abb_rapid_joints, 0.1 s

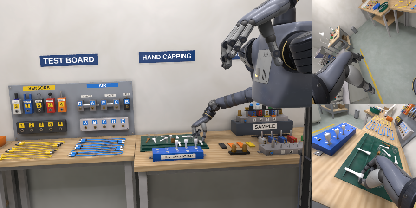R joints -41 43 37 78 101 -57 -52, 248 -570 23, -1 31 -95, 100 2 -1, 8, tips 15 28 125, 16 58 126, 6 44 74, -10 40 66, -21 39 59. L joints 68 122 -30 139 112 -74 29, 291 366 485, 0 0 -100, -100 0 0, 96, tips 15 12 123, 21 -106 124, 4 -106 125, -13 -107 122, -28 -104 102. Torso joints 807. Base. Camera 519 995 505, -2 -99 -17, -100 2 -4
T_ROB_R: MoveAbsJ [-41.4,42.7,37.0,78.0,101.2,-56.8,-52.2], vmax, fine, tool0;
T_ROB_R: g_MoveTo 7.9;
T_ROB_R: Set_thumb [15.2,28.2,125.2];
T_ROB_R: Set_index [15.9,58.4,125.7];
T_ROB_R: Set_middle [6.4,43.9,74.1];
T_ROB_R: Set_ring [-9.6,39.9,66.0];
T_ROB_R: Set_little [-20.9,39.5,59.3];
T_ROB_L: MoveAbsJ [68.0,121.9,-29.5,138.9,112.4,-73.6,29.2], vmax, fine, tool0;
T_ROB_L: g_MoveTo 96.0;
T_ROB_L: Set_thumb [15.0,12.0,123.1];
T_ROB_L: Set_index [21.1,-105.7,124.2];
T_ROB_L: Set_middle [4.0,-106.2,125.3];
T_ROB_L: Set_ring [-12.6,-106.9,121.5];
T_ROB_L: Set_little [-28.2,-104.4,102.2];
Set_torso [806.8];
Set_base [0.0,0.0,0.0];

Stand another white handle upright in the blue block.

T_ROB_R: MoveAbsJ [-41.1,42.6,36.8,77.7,101.2,-56.8,-52.5], vmax, fine, tool0;
T_ROB_R: g_MoveTo 0.5;
T_ROB_R: Set_thumb [16.1,43.2,121.2];
T_ROB_R: Set_index [17.9,48.7,122.3];
T_ROB_R: Set_middle [6.4,43.8,71.3];
T_ROB_R: Set_ring [-9.6,39.9,63.2];
T_ROB_R: Set_little [-20.9,39.5,56.5];
T_ROB_L: MoveAbsJ [67.7,121.7,-29.2,138.8,112.3,-73.6,29.4], vmax, fine, tool0;
